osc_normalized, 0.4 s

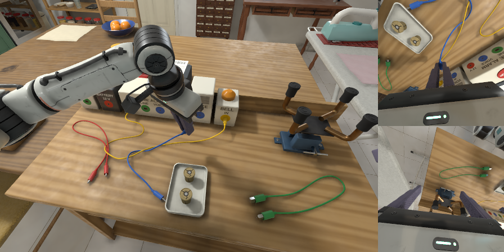R 407 -368 210, 34 7 -94, -21 98 0, 128. L 488 81 106, 24 -16 -96, 55 83 0, 11. Base. Head 10 47. Camera 148 14 486, 67 12 -73, 18 -98 0

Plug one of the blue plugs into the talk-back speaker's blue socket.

[0.000, 0.000, 0.000, 0.000, 0.000, 0.000, -1.00, 0.370, -0.130, -0.108, -0.011, 0.000, 0.726, 0.90, 0.000, 0.000, 0.000, 0.000, 0.000]
